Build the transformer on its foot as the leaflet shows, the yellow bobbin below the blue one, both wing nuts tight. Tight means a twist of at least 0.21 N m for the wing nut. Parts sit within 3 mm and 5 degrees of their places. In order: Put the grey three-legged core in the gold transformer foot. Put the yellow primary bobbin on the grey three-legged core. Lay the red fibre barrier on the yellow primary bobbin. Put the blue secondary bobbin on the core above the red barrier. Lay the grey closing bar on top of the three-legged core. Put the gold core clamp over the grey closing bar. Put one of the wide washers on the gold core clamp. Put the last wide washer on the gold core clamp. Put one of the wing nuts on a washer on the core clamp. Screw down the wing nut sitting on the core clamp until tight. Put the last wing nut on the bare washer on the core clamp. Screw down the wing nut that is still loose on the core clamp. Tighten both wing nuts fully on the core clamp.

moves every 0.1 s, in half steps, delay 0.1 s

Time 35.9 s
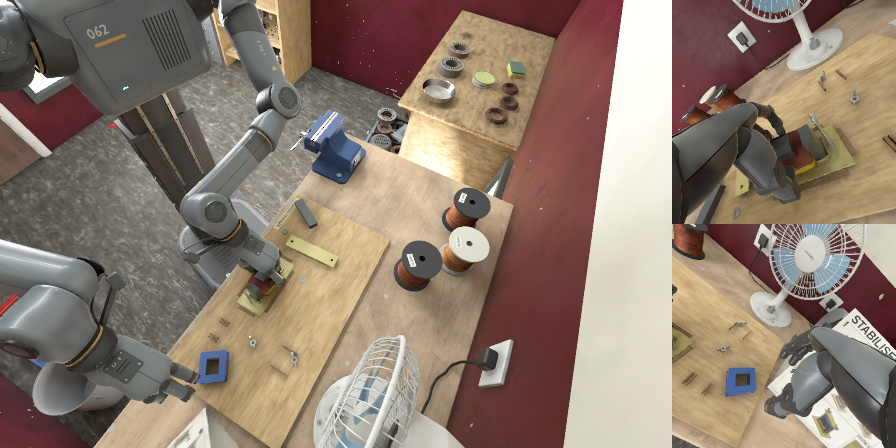C559 R434656267500600501588500452064t517506624i527587625m506587624r487540567e332586312 L464683322499600497406500535031t517486609i527422610m506455563r487458557e469634419

hold
hold
hold
R502506500500494500500t500497500i500503500m500503500 Lt501495499i500504499r500499499
R505516503500486500500t500496500i500504500m500504500 L500498500t500498500i500501500r500499500
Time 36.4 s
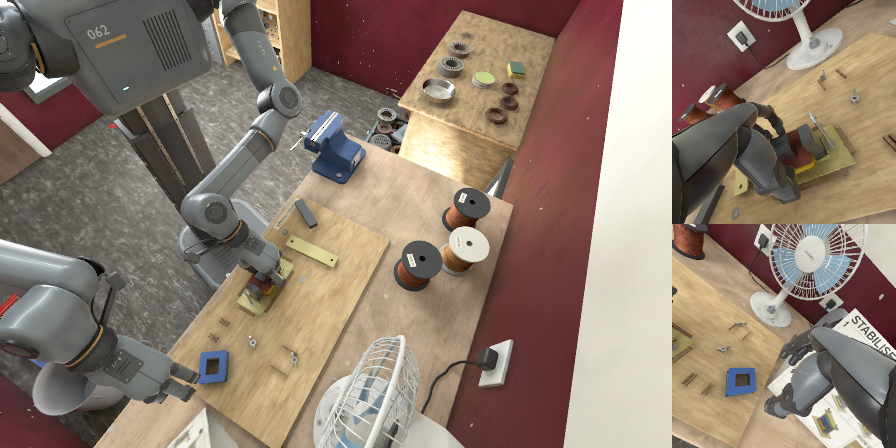C559 R434656267500600501588500452064t517506624i527587625m506587624r487540567e332586312 L464683322499600497406500535031t517486609i527422610m506455563r487458557e469634419

R512530509500472500500 Lt500501501i500500501r500501500
R517542513500460500500i500502500 L500498500t500502502i500499502r500501501
R521556516500450500500 L500496500t500502502i500498503
R523566516500444500500 L502494500t500502502i500497503m500501504r500501504
R521562516500450500500 L502484500m500500506r500501505
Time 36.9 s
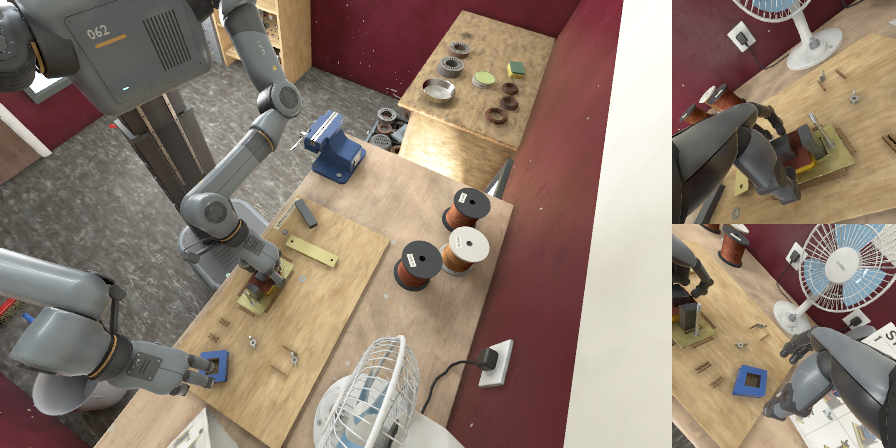C559 R438665269500600501598500480071t517503624i528591625m506591624r487540567e337591311 L463682322499600497406500535033t517487611i527420612m506455563r487458557e469634419

R517550513500460500500e540530496 L500470500t500501501m500500506r500501506
R508538508500476500500 L501446502m500500506r500500505
R503524503498490500500 L506424510500504500500m500500505r500500504
R500514502 L516416533502514500500m500501504r500500503
R500504502 L529422557502522499500m500500503e558490550
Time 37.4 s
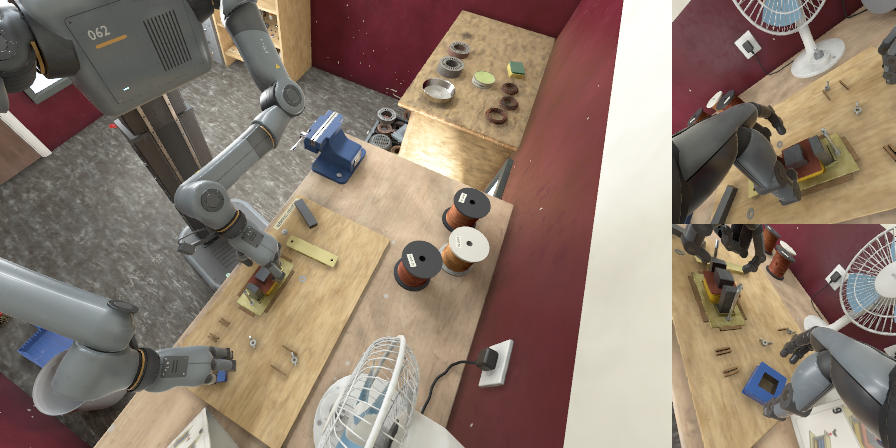C559 R441678272500600501599500510072t517503624i528591625m506591624r487540567e346599310 L464671323499600496407500536035t517489612i527418614m506456572r487460565e472632419

R500500502500500500500 L542444577502530499500e567492579
L551464591502536499500e567496604
L553482598504538499500e561494619
L553490598504540499500e552486627
R500498500 L552494596502540499500e541476632
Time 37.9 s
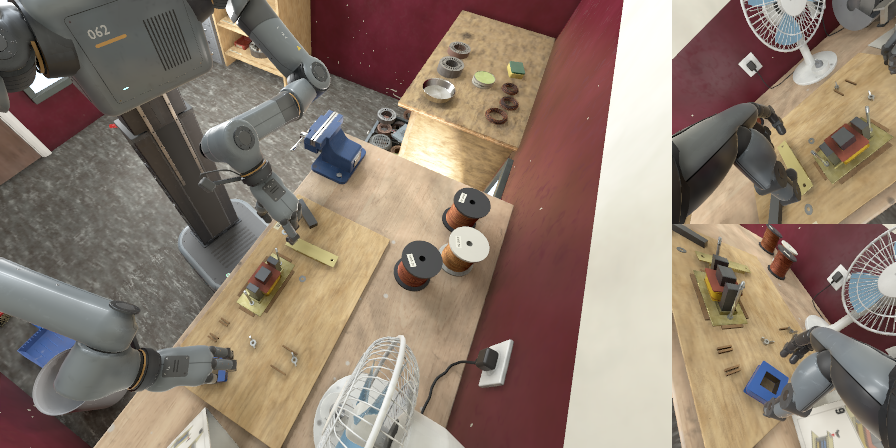C559 R441679272500600501599500511072t517503624i528591625m506591624r487540567e346599310 L475658344499600499420500561035t517489612i527418614m506456575r487460567e489630442

L549496591502538499500e531466630
L540498578502532499500e519462610
L533500564502526500500
L522500543502516500500
L514500526502510500500
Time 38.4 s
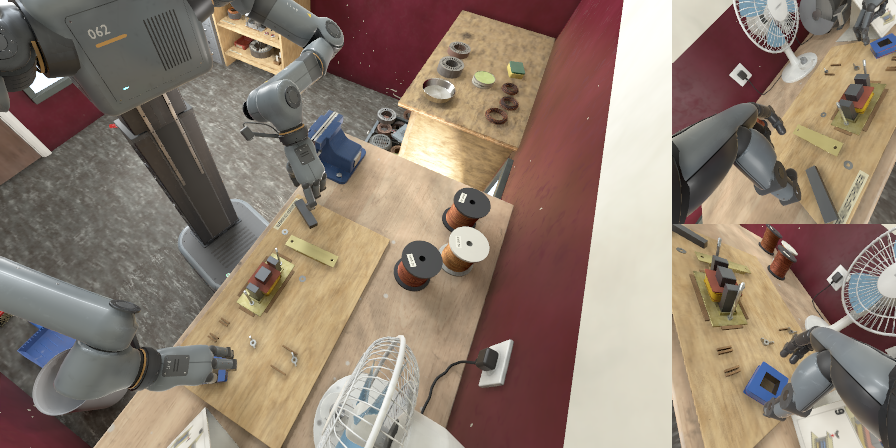C559 R441678272500600501599500511072t517503624i528591625m506591624r487540567e346599310 L488657366500600500444500583035t517489612i527418614m506456575r487460567e496622474

hold
L501500502
hold
hold
R500504500
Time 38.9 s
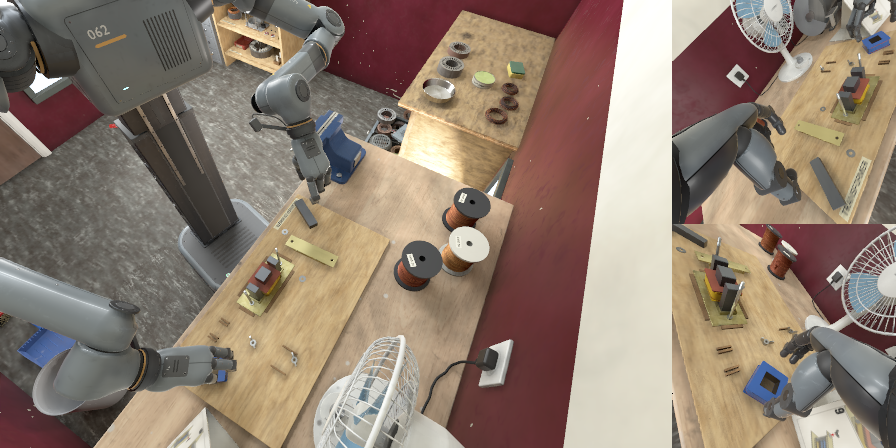C559 R441679272500600501599500510072t517503624i528591625m506591624r487540567e346599310 L489657370499600501448499585035t517489612i527418614m506456575r487460567e496619479

R500510500t500510500i500495500m500495500r500500499
R500520500t500502500i500498500m500498500r500501500
R498528500t500508500i500496500m500495500
R498534500t500498500i500499500m500499500r500500501
R500536500m500500501
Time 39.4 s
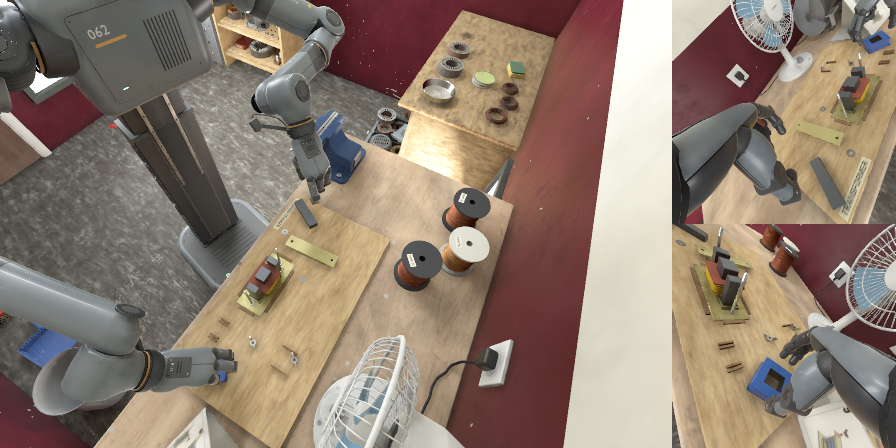C559 R441683272500600501599500510062t517509624i527587625m506587624r487541566e347602310 L489657370499600501448499585035t517489612i527418614m506456575r487460567e496619479

R500528500i500501500m500501500
R500518500
R500508500
hold
hold
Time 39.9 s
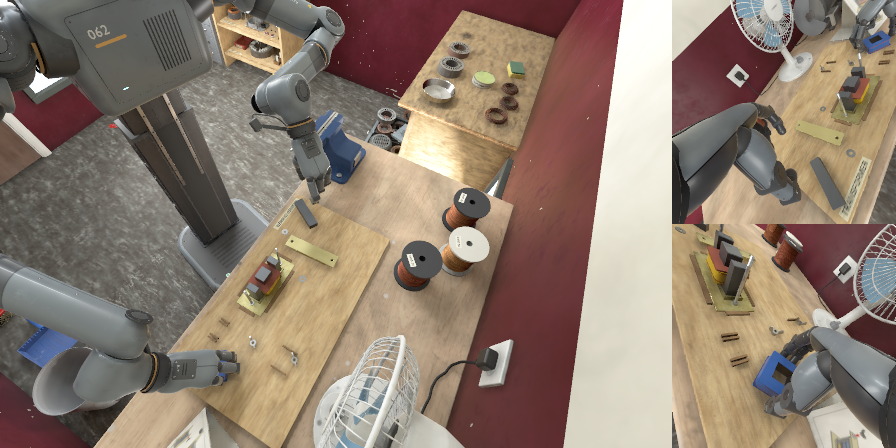C559 R441689272500600501599500510065t517506624i527588625m506587625r487540567e349605311 L489657370499600501448499585035t517489612i527418614m506456575r487460567e496619479

Rt500502500i500497500m500497500
Rt500504500i500495500m500495500
Rm500495500
Rt500504500i500495500m500495500
Rt500504500i500495500m500495500
Ri500495500m500501500
Rt500502500i500499500m500499500 L500500500
Rt500510499i500496500m500495499r500500498
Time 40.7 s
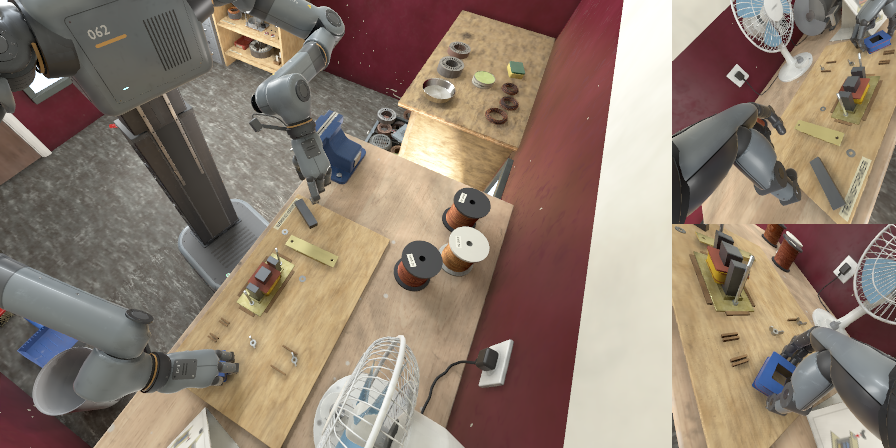C559 R441689272500600500599500511054t517510624i527581625m506582625r487540567e349605311 L489657370499600501448499585035t517489612i527418614m506456575r487460567e496619479

Rt501518498i499492499m500491498r500500497
Rt501520497i499490499m500491498
Rt501521497i499489499m500489498r500500497
R500498500i499489499r500500497
R500494500r500500497
R500488500t502520497m500489498r500500497
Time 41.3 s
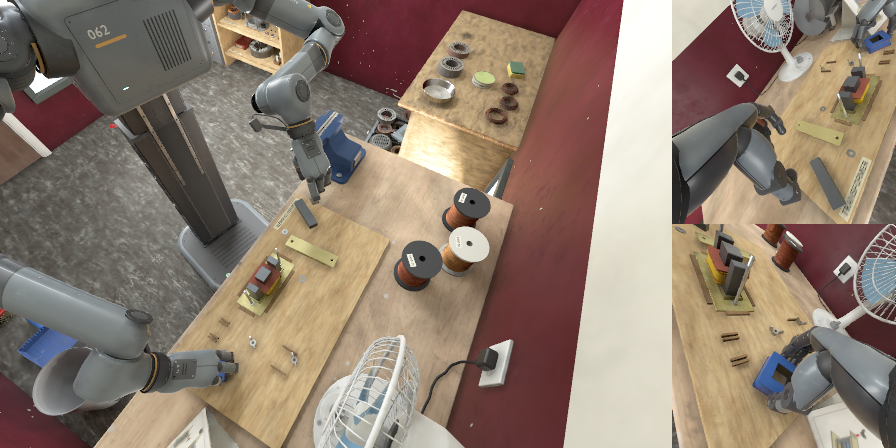C559 R441689272500600501599500510051t516513624i527580625m506580625r487540562e349605311 L489657369499600501448499585035t517489612i527418614m506456575r487460567e496619479

R500478500
R500468500r500500497
R501448502
R502430507
R508414518500506500500r500501499
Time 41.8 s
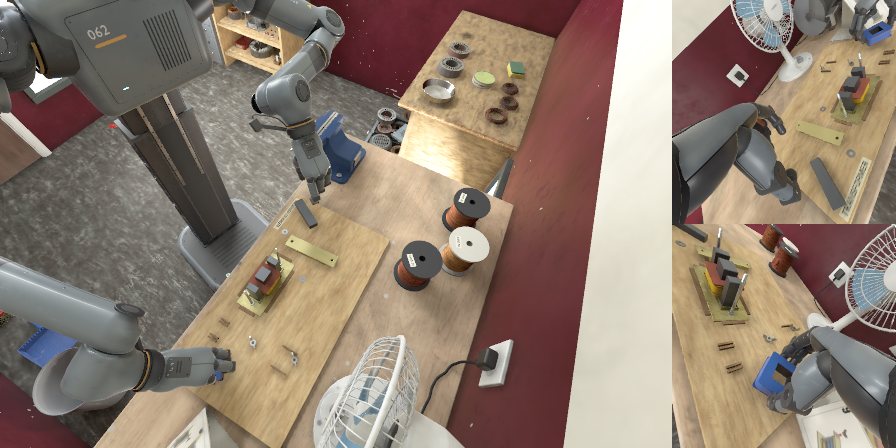C559 R441680272500600500599500510051t517512624i527580625m506580625r487540558e347602310 L489657369499600501448499585035t517489612i527418614m506456575r487460567e496619479

R515408537500514500500e472444495
R528422561500522500500
R537444582502528500500r500501499
R542466593502532500500
R546480596500534500500
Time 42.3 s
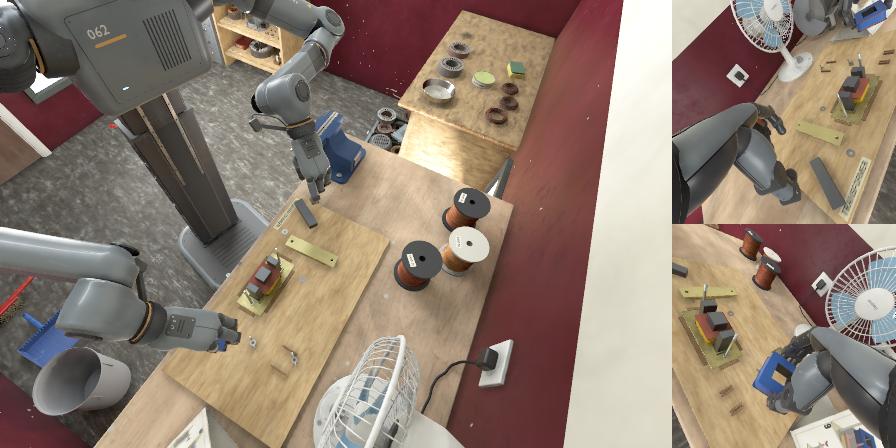C559 R448661287500600501600500492051t517512624i527580625m506580625r487542557e340590309 L489657370499600501448499585035t517489612i527418614m506456575r487460567e496619479

R547492599500534500500
R547498599500536498500
R546504596500536498500
R541512589500532498500
R532528568500524500500
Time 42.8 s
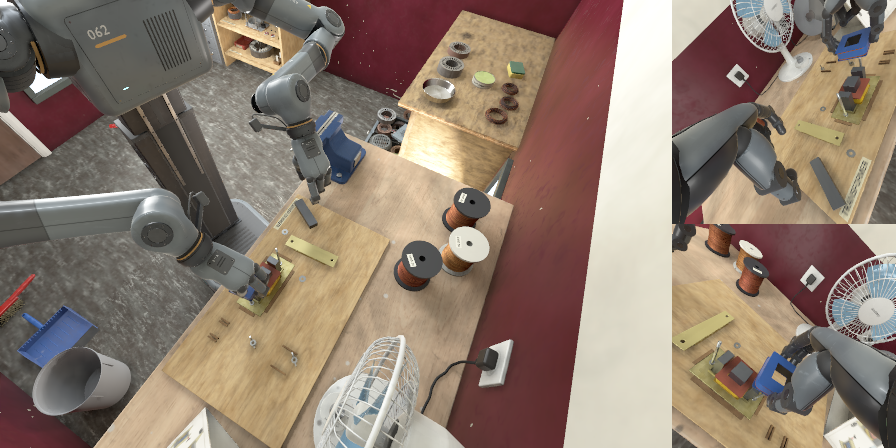C559 R459660311500600501593501464051t517512624i527580625m506580625r487542557e346600310 L489657369499600501448499585035t517489612i527418614m506456575r487460567e496619479

R522540545500516500500
R511540523
R500528506
R498512500
hold
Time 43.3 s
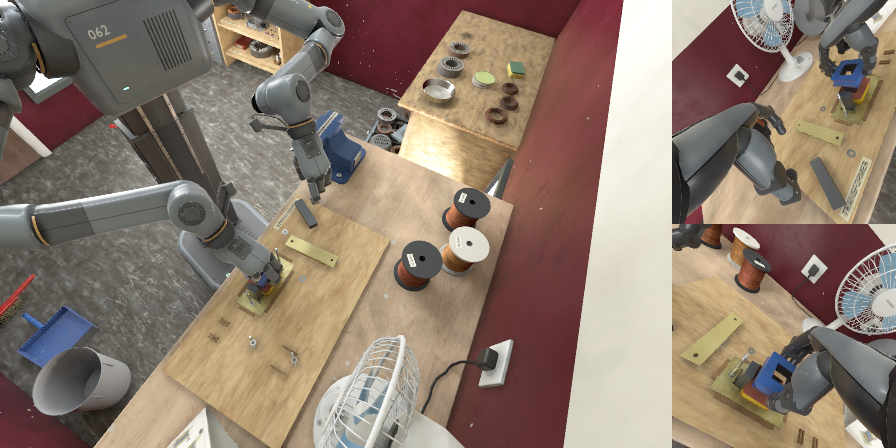C559 R464669321500600501588501452051t517512624i527580625m506580625r487542557e354611312 L489657369499600501448499585035t517489612i527418614m506456575r487460567e496619479

hold
hold
R500504500
R500510500
R500516500
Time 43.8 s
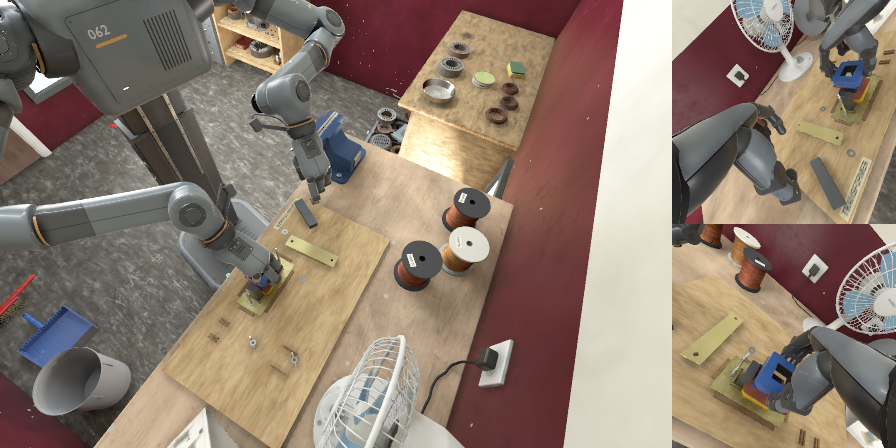C559 R464670321500600501588500452051t517512624i527580625m506580625r487542557e354612313 L489657369499600501448499585035t517489612i527418614m506456575r487460567e496619479

R500522500e500504502
R500524500
R500522500
R498518501
R500514502
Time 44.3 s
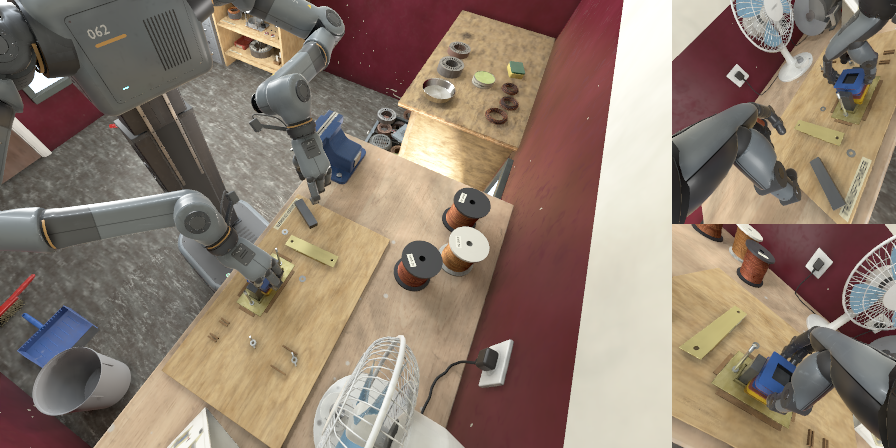C559 R464676321500600501588501452051t517512624i527580625m506580625r487542557e354614314 L489657369499600501448499585035t517489612i527418614m506456575r487460567e496619479

R500510500
R500506500
hold
hold
hold
Rt501511499i500495499m500495499 L502488500
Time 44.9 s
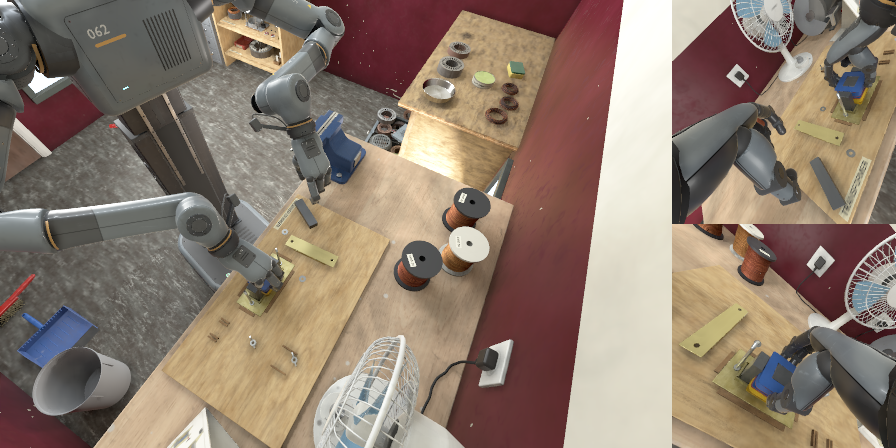C559 R464678321500600501588500452051t517512624i527580625m506580625r487542557e354615314 L489657370499600501448499585035t517489612i527418614m506456575r487460567e496619479

Rt500501500i500499500m500499500 L502470500
Rt500499500i500501500m500501500 L500444500
R498498500t500499500i500502500m500502500 L500420502
R498496500t500498500i500502500m500502500 L505398505
R500494500t500498500i500503500m500503500 L511386513
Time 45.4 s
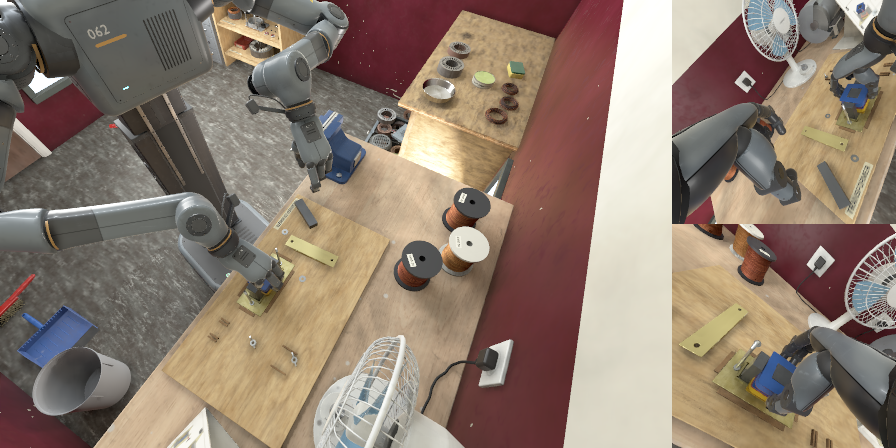C559 R464678321500600501588500452055t517510624i527582625m506582625r487542557e354615314 L490643370499600501448499585035t517489612i527418614m506456575r487460567e498615477

R501486502t500495500i500505500m500505500r500499504 L526388529e520444518
R500478506500498500500t500497500r500498506 L541402550e510442544
R507470520500490500500r500499507 L560426571e492450572
R517464539500478500500r500499506 L571452584e474462593
R526472560500466500500r500500504 L579474588e462474593
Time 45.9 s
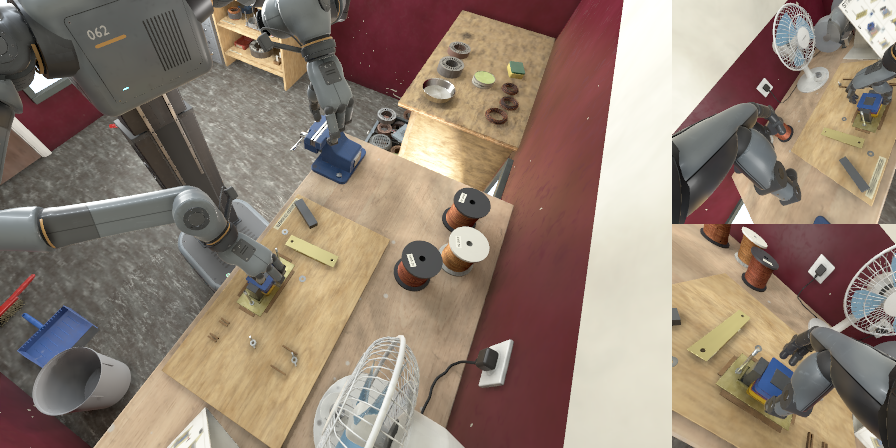C559 R465673324500600501590500457064t516506624i527587625m506587625r487540563e355613313 L501617382499600501448499585035t517489612i527418614m506456575r487460567e501602485

R533484574500458500500 L577486586e457490580
R535492581500454500500r500500501 L570492575e460506560
R535494583500452500500 L557496562
R535498583500452500500 L537498540
R537500584502452500500 L523500524
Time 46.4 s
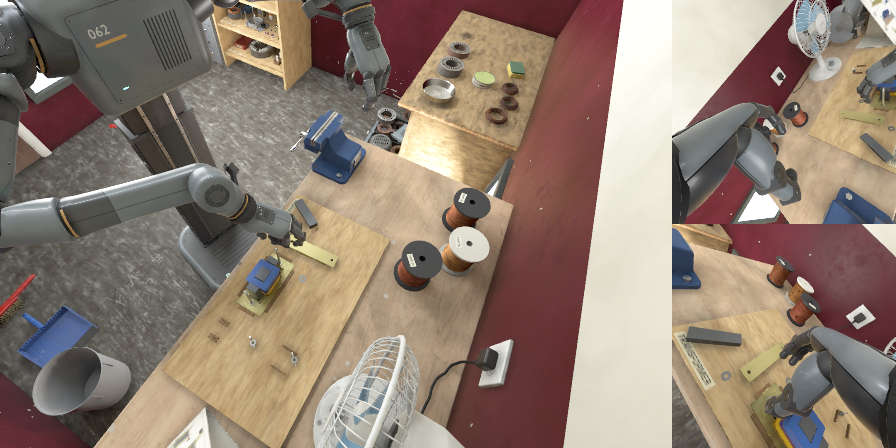C559 R474669345500600500600500497064t516506624i527587625m506587625r487540566e364611312 L519614402499600500448499585035t517489612i527418614m506456575r487460567e491601504

R536502586502454500500e563488506 L512500511
R535506583500454500500 L503500503
R533512581500454498500
R531518574500458498500
R523528555500468500500
